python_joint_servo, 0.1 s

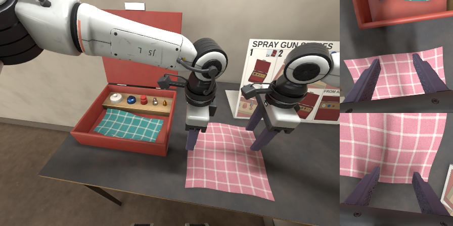R joints 101 61 -101 119 93 -90 -22, 390 -276 58, -1 -6 -100, 98 -18 0, 66. L joints 110 0 -107 90 -69 74 -14, 388 -68 66, -1 0 -100, 99 -15 -1, 66. Torso joints 277. Head 0 48. Camera 149 0 445, 67 0 -74, 0 -100 0
right.servo_j([1.769, 1.066, -1.754, 2.082, 1.624, -1.572, -0.386])
right.gripper.move(0.066)
left.servo_j([1.913, -0.007, -1.862, 1.572, -1.208, 1.295, -0.240])
left.gripper.move(0.066)
torso.move(0.277)
head.move(-0.002, 0.836)

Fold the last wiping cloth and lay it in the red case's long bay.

right.servo_j([1.718, 1.195, -1.768, 2.208, 1.570, -1.507, -0.404])
left.servo_j([1.862, -0.083, -1.896, 1.543, -1.255, 1.243, -0.193])
